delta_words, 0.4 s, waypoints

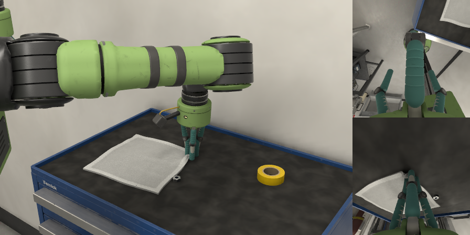R 30 544 1001, -5 100 3, 86 6 -51, 11. L -393 310 937, 0 100 0, 99 0 13, 102. Camera 1517, -1 41 91, 100 2 0

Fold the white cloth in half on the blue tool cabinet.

R left 8 down 1 tipaway 0 close 5 L right 0
